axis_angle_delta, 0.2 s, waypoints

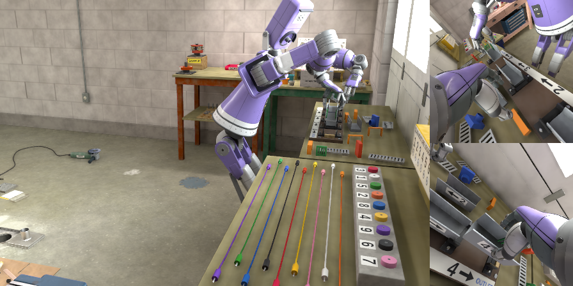R 377 -1 1032, -2 -20 -98, 100 1 -2, 48, tips 16 13 124, 24 77 126, 6 77 125, -10 43 56. L 444 273 1023, -11 2 -99, 19 98 0, 67, tips 15 -5 125, 24 -88 126, 6 -88 126, -10 -40 65. Base. Camera 398 -2095 1499, -27 91 -31, 96 29 0

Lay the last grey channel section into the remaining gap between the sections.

right position: 0.0 0.0 0.1; rotation: -0.18 0.25 0.95 0.7; gripper: 3.4; thumb: 0.2 2.1 -0.4; index: -0.1 -1.1 -0.1; middle: 0.0 -1.0 -0.2; ring: 0.0 0.0 0.0
left position: 1.1 -2.5 -0.1; rotation: -0.04 -0.08 -1.00 15.1; gripper: 6.7; thumb: 0.0 0.0 0.0; index: 0.0 0.0 0.0; middle: 0.0 0.0 0.0; ring: 0.0 0.0 -0.1
base: 0.0 0.0 0.0
